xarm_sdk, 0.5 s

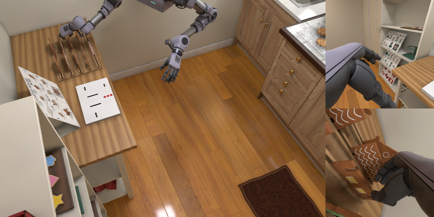R 351 -568 112, -27 -53 -80, 89 -46 0, 24, tips 15 27 124, 22 66 126, 5 66 125, -11 40 66, -27 38 60. L 297 301 244, 63 -29 -72, -63 -74 -25, 96, tips 15 12 123, 26 -105 124, 5 -106 125, -16 -106 122, -40 -102 103. Base. Camera 1150 1001 1425, -45 -37 -81, -63 78 -1
right.set_servo_cartesian([351.5, -567.6, 111.7, -179.9, 36.5, 62.8])
right.set_gripper_position(215)
right.move_thumb(15.4, 26.9, 124.3)
right.move_index(22.2, 66.4, 125.7)
right.move_middle(5.0, 66.1, 125.3)
right.move_ring(-11.3, 40.2, 66.1)
right.move_little(-27.0, 37.5, 59.7)
left.set_servo_cartesian([297.3, 300.8, 244.0, -160.6, -40.0, -53.2])
left.set_gripper_position(850)
left.move_thumb(15.0, 12.0, 123.1)
left.move_index(25.9, -105.4, 124.4)
left.move_middle(5.0, -106.2, 125.3)
left.move_ring(-16.1, -106.4, 121.7)
left.move_little(-39.7, -102.1, 103.2)
base.move(0.0, 0.0, 0.0)

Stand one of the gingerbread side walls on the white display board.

right.set_servo_cartesian([350.6, -567.8, 106.1, -180.1, 36.2, 63.0])
right.set_gripper_position(218)
right.move_thumb(15.4, 26.7, 124.3)
right.move_index(22.2, 66.4, 126.0)
right.move_middle(5.0, 66.5, 125.9)
right.move_ring(-11.3, 40.5, 66.4)
right.move_little(-27.0, 37.5, 60.3)
left.set_servo_cartesian([297.3, 300.4, 244.0, -160.6, -40.0, -53.3])
